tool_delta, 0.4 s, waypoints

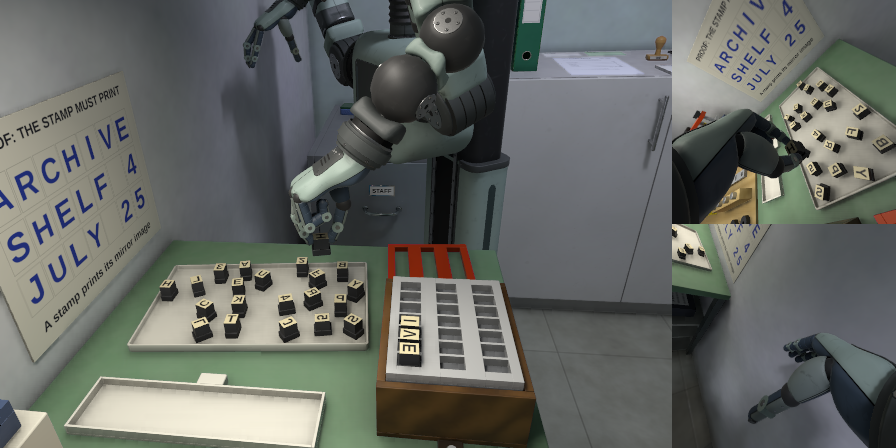R -136 175 1070, 0 100 0, -93 0 -36, 81, tips 13 -10 103, 18 89 104, 3 90 105, -11 90 102. L -33 298 532, -1 100 0, 99 1 12, 7, tips 13 -26 104, 13 -53 105, 6 -37 53, -9 -36 47. Base. Camera 425, -2 47 88, 100 5 0

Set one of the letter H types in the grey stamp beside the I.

R500500500500500500500 L477517500500499432493t500491497i502508497m500500500r500500500 B500500500
